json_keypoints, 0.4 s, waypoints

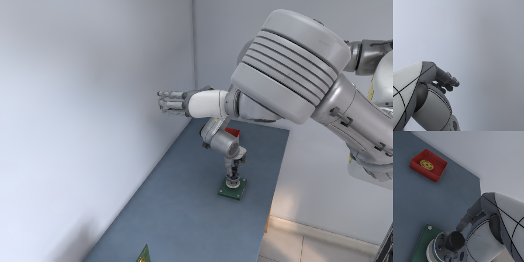R 520 -14 110, 0 0 -100, 0 -100 0, 25, tips 14 22 134, 16 79 136, 7 47 80, -11 43 71. L 550 254 570, 85 -47 -24, -49 -87 -4, 104, tips 9 10 133, 25 -112 135, 7 -113 135, -11 -113 131. Base. Camera 117 831 936, 47 -68 -56, -84 -55 -3
{"right": {"points": [519.6, -14.6, 229.8, 519.9, 8.3, 109.8, 520.0, -36.7, 109.7], "thumb": [13.9, 21.9, 134.1], "index": [16.2, 79.5, 135.6], "middle": [6.7, 46.7, 80.0], "ring": [-10.7, 43.5, 71.0]}, "left": {"points": [448.1, 310.3, 599.7, 519.8, 200.4, 567.9, 580.3, 308.2, 572.8], "thumb": [8.8, 9.9, 133.1], "index": [24.9, -112.5, 134.8], "middle": [6.5, -112.6, 135.3], "ring": [-11.3, -113.3, 131.3]}, "base": [0.0, 0.0, 0.000]}

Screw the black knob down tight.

{"right": {"points": [520.0, -14.2, 229.7, 519.8, 5.1, 109.7, 519.7, -33.6, 109.7], "thumb": [14.9, 26.5, 134.1], "index": [16.2, 73.9, 135.6], "middle": [6.6, 46.9, 80.3], "ring": [-10.7, 43.2, 70.4]}, "left": {"points": [448.1, 310.3, 599.9, 519.8, 200.5, 567.9, 580.3, 308.3, 572.7]}, "base": [-0.1, 0.0, 0.000]}
